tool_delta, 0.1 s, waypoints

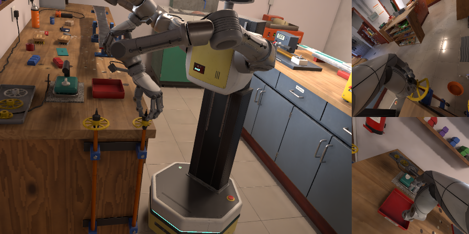R -197 394 1349, 0 100 0, -94 0 -33, 63, tips 12 11 134, 25 90 135, 6 91 135, -11 91 131. L -38 499 994, 0 100 -1, -88 0 47, 17, tips 16 -34 133, 25 -67 135, 6 -69 135, -11 -66 131. Base. Camera 1450, 6 44 89, 99 -14 0

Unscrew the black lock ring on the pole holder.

R500499500500499499499t500501500i500500500m500500500r500500500 L498500500500499445484t501474490i498515495m499509497r500503500 B500500500
